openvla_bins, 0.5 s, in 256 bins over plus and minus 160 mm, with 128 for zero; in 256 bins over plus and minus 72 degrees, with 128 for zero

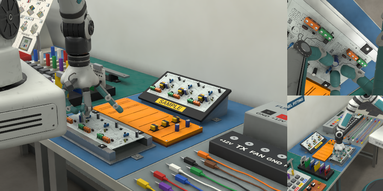R -178 55 1203, -1 94 33, -48 -30 83, 19, tips 0 -18 133, 109 -35 133, 10 14 133, -10 14 133, -106 -34 135. Base. Camera 488, 1 -94 -33

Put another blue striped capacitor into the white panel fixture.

128 118 124 128 128 128 31 128 128 128 128 128 128 128 128 128 127 129 128 126 127 126 128 128 128
